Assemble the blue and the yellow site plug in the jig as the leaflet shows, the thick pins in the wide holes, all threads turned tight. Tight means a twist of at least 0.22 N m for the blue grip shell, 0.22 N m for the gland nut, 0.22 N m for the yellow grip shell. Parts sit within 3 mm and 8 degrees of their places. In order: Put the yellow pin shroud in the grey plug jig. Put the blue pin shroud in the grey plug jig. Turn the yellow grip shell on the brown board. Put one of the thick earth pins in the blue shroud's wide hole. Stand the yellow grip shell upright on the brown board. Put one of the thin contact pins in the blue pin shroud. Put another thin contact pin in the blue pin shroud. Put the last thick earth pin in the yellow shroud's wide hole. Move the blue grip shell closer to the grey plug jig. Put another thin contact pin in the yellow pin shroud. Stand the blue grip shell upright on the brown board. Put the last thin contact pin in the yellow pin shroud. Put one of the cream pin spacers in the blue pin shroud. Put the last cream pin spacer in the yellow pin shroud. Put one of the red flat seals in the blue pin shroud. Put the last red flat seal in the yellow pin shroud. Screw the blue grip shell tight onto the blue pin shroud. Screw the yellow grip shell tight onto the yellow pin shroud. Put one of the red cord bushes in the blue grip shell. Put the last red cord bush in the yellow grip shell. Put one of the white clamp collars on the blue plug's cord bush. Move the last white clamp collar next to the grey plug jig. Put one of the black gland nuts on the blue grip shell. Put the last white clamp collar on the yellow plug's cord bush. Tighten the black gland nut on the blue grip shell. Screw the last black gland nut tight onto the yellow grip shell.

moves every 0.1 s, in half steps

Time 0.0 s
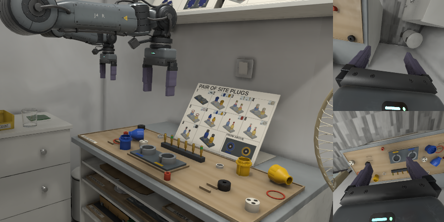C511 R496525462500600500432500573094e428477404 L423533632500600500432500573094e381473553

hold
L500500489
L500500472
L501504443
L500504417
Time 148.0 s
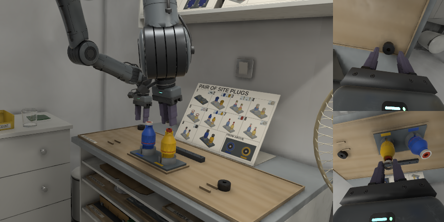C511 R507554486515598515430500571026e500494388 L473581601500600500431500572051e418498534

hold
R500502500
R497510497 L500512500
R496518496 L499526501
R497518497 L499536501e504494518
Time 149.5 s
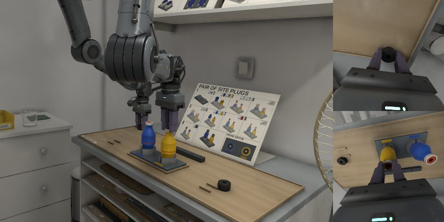C511 R506560486501600502430499571026e483498397 L473591601500600500431500572037e420497539

hold
hold
hold
hold
hold
R500500500500500500512 L500486497500498500500
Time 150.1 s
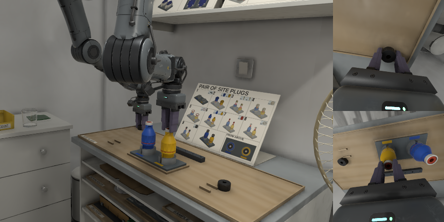C511 R507560486500600500429500571026e482499399 L473591601500600500431500572037e420497539

L502470490500492500500
L503460463499474501500
R501498499 L508458436497456503500
R503486494500498500500 L512462415496442501500
R509472492500490500526 L514464405494434503500
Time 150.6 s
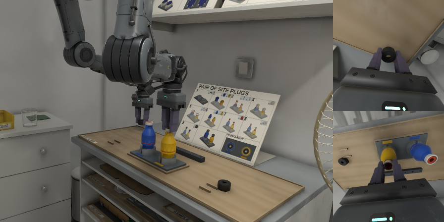C511 R507559486500600500429500570026e482499399 L475581588500600498412500548037e416501525

R526476475500464500500 L512466401494430503500
R547490457500438500500 L514468403494430503500
R556508445500426500500 L514468400493430501500
R560522444500422500500 L515466401494430500500
R563536441500418500500 L515466404494430500500
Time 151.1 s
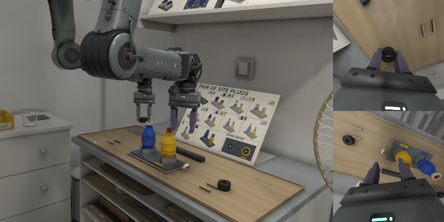C511 R519558474500600500403500522052e470497399 L479571561501600493401500483037e410502509

R563544441499418499500 L514468405494430500500
R561548443500420497500 L515468404494432497500
R563548441501420499500 L515468404494432497500
R563548441500418500500 L515466404494432497500
R563546444500420500500 L517466408497432497500
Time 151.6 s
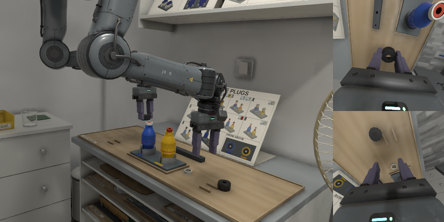C511 R536571458499600500415500447052e468498405 L483562535509599492433500426037e403502502

R560544444499424499500 L518468407497430497500
R554540447500430497500 L515468407496432496500e484504530
R541530462501448499500 L512470412497436494500e487504547
R523518478500468500500 L511474422499442496500e501502564
R510508493500484500500 L508482445499456499500e509500558
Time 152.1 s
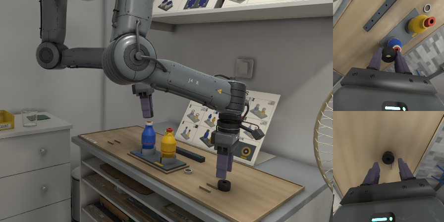C511 R549581446500600500456500410052e482499400 L487554511517599499489501401037e399502512

L506488466499474499500e511498540
R500500500 L503494483499488499500e507500518
hold
hold
hold
hold
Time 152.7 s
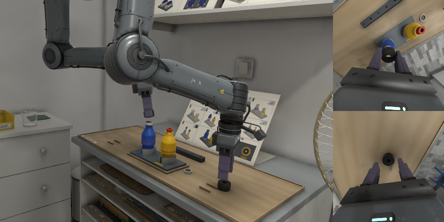C511 R549581446500600500458500409052e483499400 L488552506518598500502500400037e401502518

hold
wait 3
R500510500500490500500 L499512501
R500522500500480500500 L494524503e472498443
R501534499500482500500 L494524497e472498449
R500540500500490500500 L499518501
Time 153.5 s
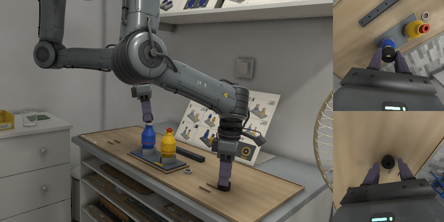C511 R549587446500600500469500405052e487498397 L487556506517598500502500400037e397502509

R501534501
R500522500500500500460 L503504500
R500510500500500500460 L503502500
R500502500500500500460 L504500499
L504502499499500504500
